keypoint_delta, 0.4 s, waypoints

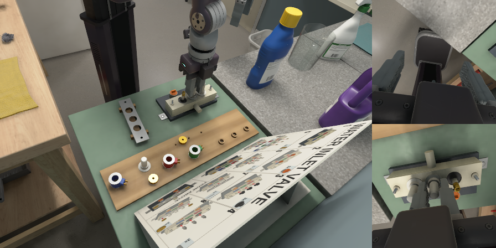R 75 458 483, 0 100 1, -84 0 -54, 22. L 227 350 748, 0 100 0, -49 0 -87, 94. Base. Camera 536, 9 79 60, 99 -11 0

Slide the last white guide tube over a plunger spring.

R488463478500500499500500499 L500500500499500500499500500 B500500500
